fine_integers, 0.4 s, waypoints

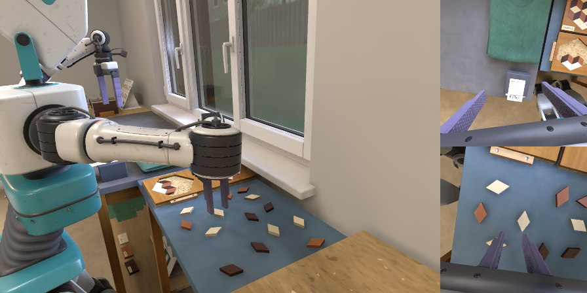R 399 -282 54, 1 0 -100, 98 -20 0, 40. L 400 347 316, 0 0 -100, 0 -100 0, 128. Base. Camera -97 -848 505, 64 69 -33, 72 -69 -6
39855,-28212,5391,-24370,-19818,-114,3966,39968,34701,31599,31401,-1,-15,12800,0,0,0

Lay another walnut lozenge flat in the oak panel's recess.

38671,-42331,4513,-25953,-17673,-1,3966,39952,34696,31622,31409,-8,-12,12800,0,-1,2
